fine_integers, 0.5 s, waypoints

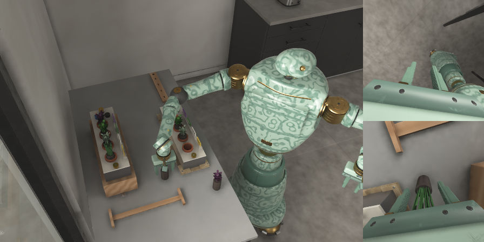R 548 -385 63, -1 0 -100, 76 -65 0, 70. L 330 408 242, -1 1 -100, -5 -100 0, 38. Base. Camera 1345 172 1438, -60 -35 -72, -50 87 0
54812,-38501,6299,28546,13083,-124,7040,33019,40826,24197,-31358,786,132,3768,0,0,0

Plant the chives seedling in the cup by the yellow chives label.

54810,-38529,6288,28467,13040,-106,3679,33017,40816,24194,-31357,786,134,3768,1,16,2
